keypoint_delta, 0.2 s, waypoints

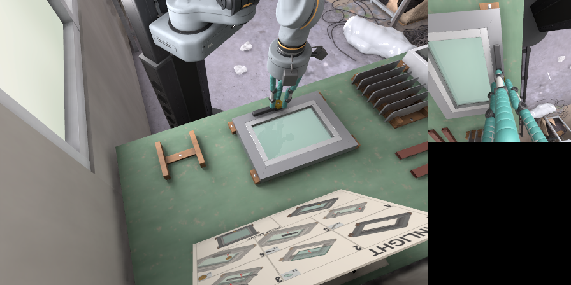R 149 600 486, 0 100 0, -83 0 56, 25. Base. Camera 661, -7 86 50, 100 9 0

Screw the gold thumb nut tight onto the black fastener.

R500499498479500493521500507 B500500500
